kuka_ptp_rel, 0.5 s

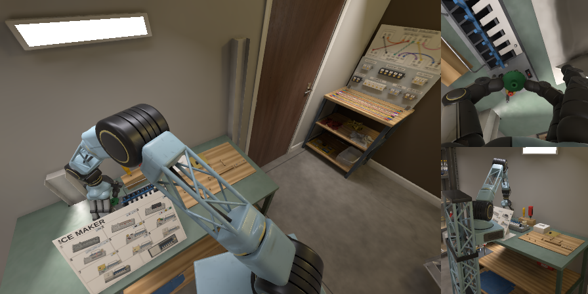R joints -45 52 9 80 -9 49 -112, 569 611 137, 0 0 -100, -98 20 0, 37, tips 0 -32 158, 30 100 174, 0 28 160, -30 100 174. Torso joints 632. Base. Camera 20 185 928, 71 -17 -69, -24 -97 0

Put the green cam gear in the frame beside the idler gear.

PTP_REL {A1 -0.79, A2 2.48, A3 0.15, A4 -1.70, A5 -0.65, A6 -0.57, A7 0.25}
GRIP(21.8)
